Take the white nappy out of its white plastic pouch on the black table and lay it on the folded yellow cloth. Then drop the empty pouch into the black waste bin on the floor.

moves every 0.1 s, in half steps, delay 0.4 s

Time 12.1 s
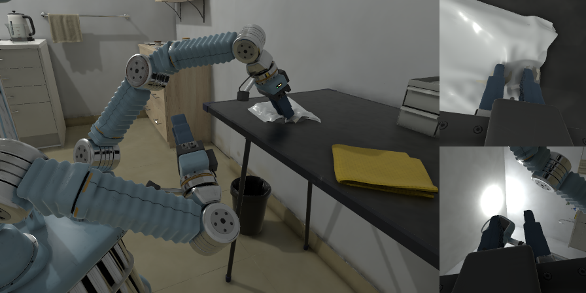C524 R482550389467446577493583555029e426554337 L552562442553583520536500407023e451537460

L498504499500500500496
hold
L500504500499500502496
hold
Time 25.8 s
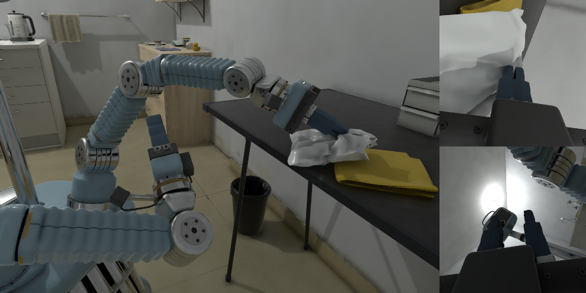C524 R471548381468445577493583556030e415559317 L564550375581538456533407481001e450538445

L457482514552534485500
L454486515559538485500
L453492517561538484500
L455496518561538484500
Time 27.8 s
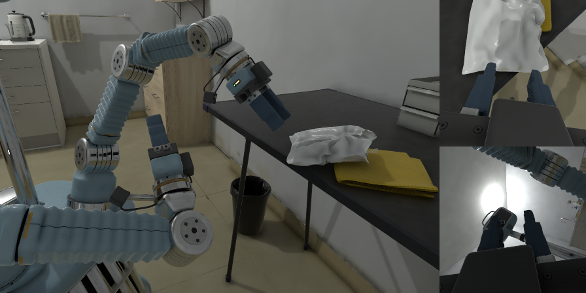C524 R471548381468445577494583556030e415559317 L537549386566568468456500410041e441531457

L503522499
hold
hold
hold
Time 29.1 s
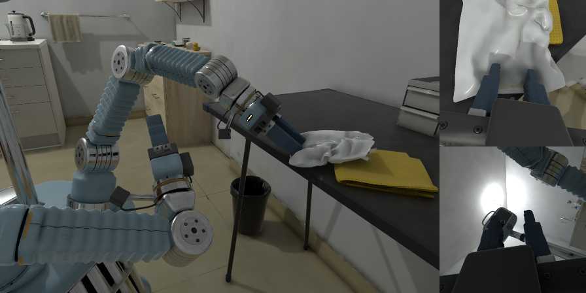C524 R471548381468445577493583556030e415559317 L546561383576555465458500409033e441531457

L500502500500500500496
L499502502
L499502502501500503496
hold
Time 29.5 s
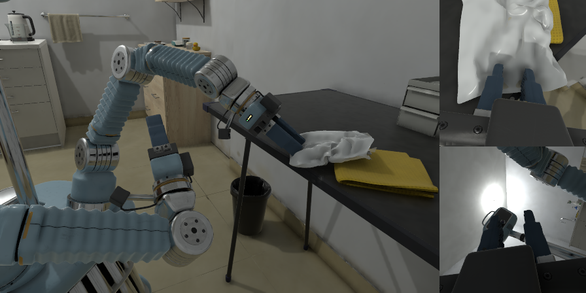C524 R471548381468445577493583556030e415559317 L546561383576556466459500409026e442531457

L499502502499500502496
hold
L497502501500500500496
hold
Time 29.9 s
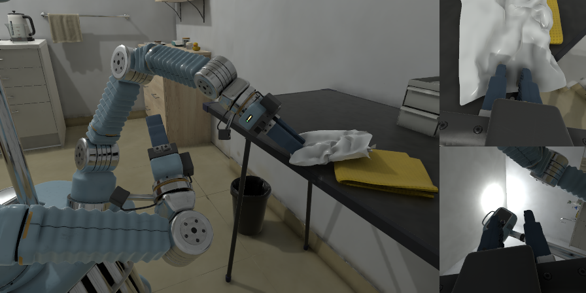C524 R471548381468445577494583556030e415559317 L546561383576555466459500409019e441531457

L498502499501500503497
L499502502
L499502502499500502497
hold
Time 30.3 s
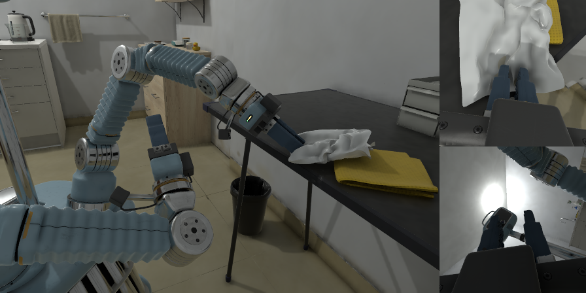C524 R471548381468445577494583556030e415559317 L546562383576555465459500409012e441531457

L499502502500500500497
hold
L499500502
hold
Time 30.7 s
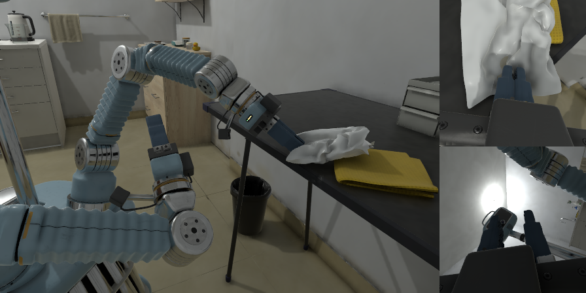C524 R471548381468445577494583556030e415559317 L546562383576555465458500409003e441531457

hold
L499500502501498503506
L500494500501498503490
L503468497
L508440496500502500500
L510418495497502497500
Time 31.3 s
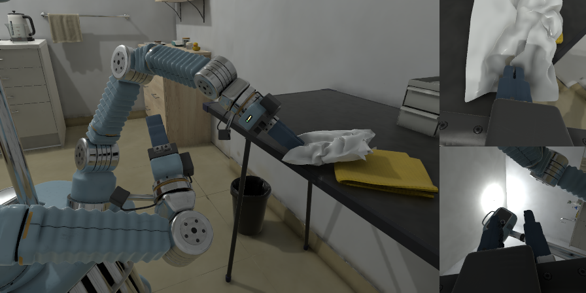C524 R471548381468445577493583556030e415559317 L546562383576555465458500409001e441531457

L513414494496502492500
L514414490495500490500
L517418489496502488500
L519420488492502486500
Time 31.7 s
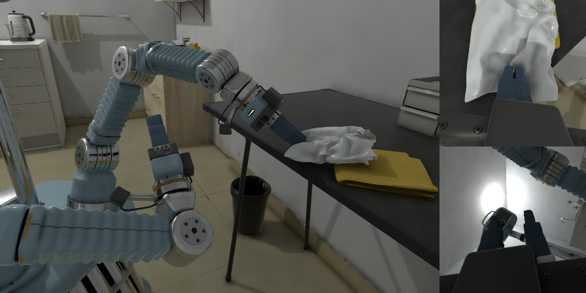C524 R471548381468445577493583556030e415559317 L547557382575556466459500409001e443532456

L521422491493502485500
L521424491492500482500
L518432492492500482500
L513456494
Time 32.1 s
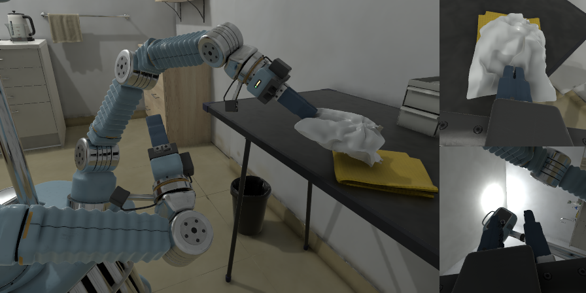C524 R471548381468445577493583556030e415559317 L550541381578551464458500409001e445534452

L504480500
hold
hold
hold
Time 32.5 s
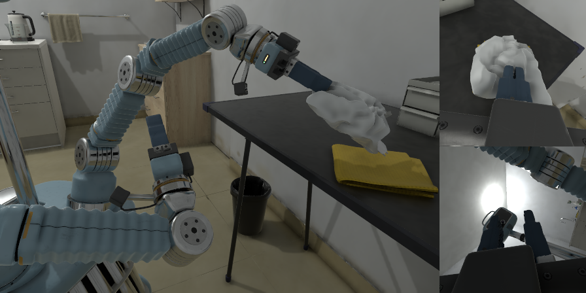C524 R471548381468445577493583556030e415559317 L554528379582542461457500410001e448537446

hold
hold
hold
hold
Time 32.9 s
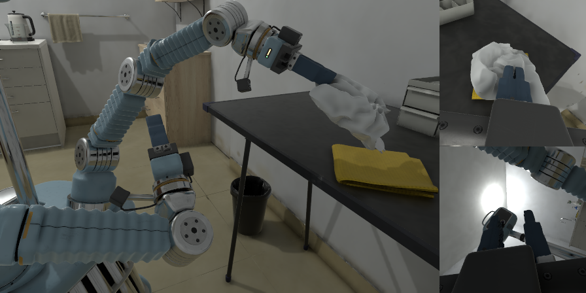C524 R471548381468445577493583556030e415559317 L555526378583539461457500410001e449538445

hold
hold
hold
hold
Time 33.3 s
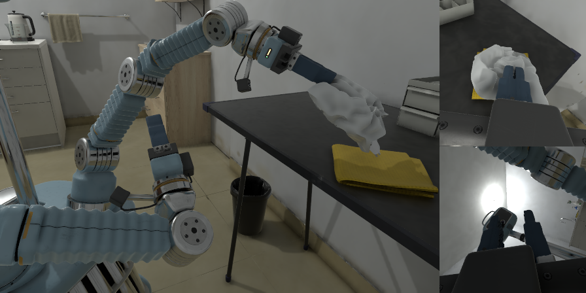C524 R471548381468445577493583556030e415559317 L555526378583540461457500410001e449538446

hold
hold
L454454519
L427426531
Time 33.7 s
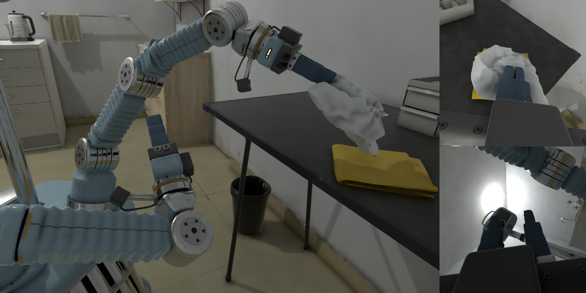C524 R471548381468445577493583556030e415559317 L555526378583540461457500410001e449538446

L465464515
L535536485500502500500
L525524490
L464464517
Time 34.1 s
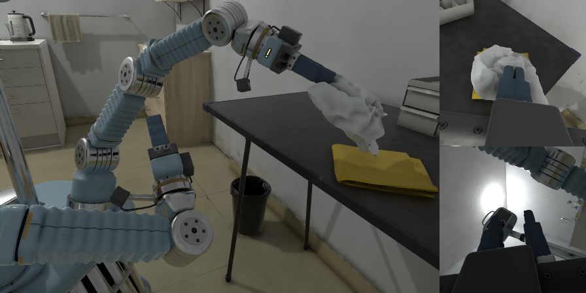C524 R471548381468445577493583556030e415559317 L553524379583540461457500410001e448537447

L472470513
L538540484
L568570472
L535534485
